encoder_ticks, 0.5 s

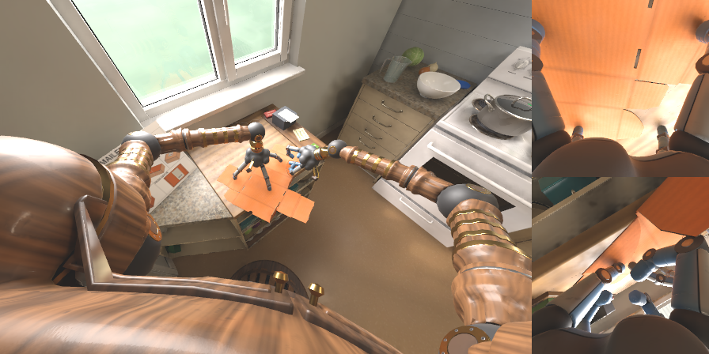R joints 33 67 -106 84 93 -35 -37, 724 66 28, 13 66 -74, 14 73 67, 15, tips 0 0 179, 34 0 132, 0 34 132, -34 0 133. L joints 52 66 -105 100 64 -80 6, 636 229 3, 0 -1 -100, -68 74 -1, 195, tips 0 136 159, 138 0 161, 0 -138 162, -137 0 162. Torso joints 445. Base. Camera 105 22 816, 52 16 -84, 30 -96 0
2424,2813,837,3006,3104,1651,1627,15,0,0,179,34,0,132,0,34,132,-34,0,133,2638,2803,853,3189,2773,1136,2119,195,0,136,159,138,0,161,0,-138,162,-137,0,162,445,0,0,2048

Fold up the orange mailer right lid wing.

2424,2813,837,3005,3105,1650,1626,17,0,-2,180,34,0,132,0,34,132,-34,0,133,2714,2845,888,3212,2833,1185,1924,195,0,137,159,138,0,162,0,-138,162,-139,1,161,445,0,0,2048
